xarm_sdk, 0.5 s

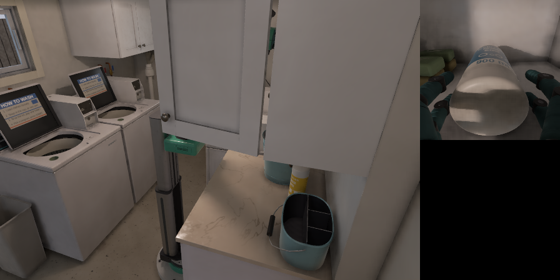R 653 -313 806, 99 0 -11, 0 -100 0, 100, tips 19 -58 146, 18 58 146, -18 58 146, -18 -58 147. Camera 666 -1264 909, -30 84 -45, 94 34 -1
arm.set_servo_cartesian([652.7, -312.9, 806.0, 179.5, -83.9, 0.6])
arm.set_gripper_position(674)
arm.move_thumb(18.6, -58.2, 146.4)
arm.move_index(18.4, 57.8, 146.2)
arm.move_middle(-18.4, 58.4, 146.5)
arm.move_ring(-18.4, -58.2, 146.8)

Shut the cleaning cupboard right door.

arm.set_servo_cartesian([570.8, -313.4, 809.1, 180.5, -82.9, -0.4])
arm.set_gripper_position(679)
arm.move_thumb(18.6, -58.8, 146.1)
arm.move_index(18.4, 57.9, 146.1)
arm.move_middle(-18.4, 58.0, 146.6)
arm.move_ring(-18.4, -57.8, 146.9)
